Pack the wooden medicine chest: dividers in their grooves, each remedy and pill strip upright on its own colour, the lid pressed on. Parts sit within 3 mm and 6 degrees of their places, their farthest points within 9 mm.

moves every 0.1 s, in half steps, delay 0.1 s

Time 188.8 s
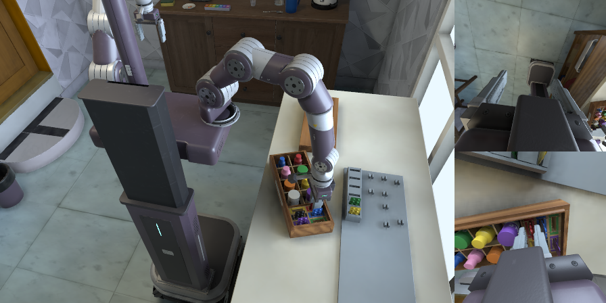C545 R559744420500600500513500401018e537621434 L405677599500600501597500475094e396587540

R502452500500502500500
R510438500500504500500
R532436502500510500500
R564446507500520500500
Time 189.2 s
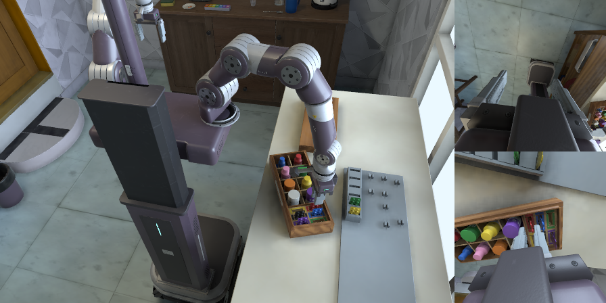C545 R561733421500600500511500401018e535612437 L404677599500600501597500475094e396587540

R590464509500528500500
R602484511500532500500
R600502509502532500500
R590516509502528498500
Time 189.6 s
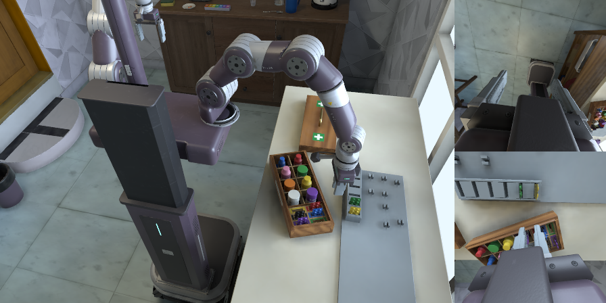C545 R581726423499600499489499401018e542617441 L405677599500600501597500475094e396587540

R566524507500522498500
R536530502500512498500
R514528500500504498500
R502518500500502498500
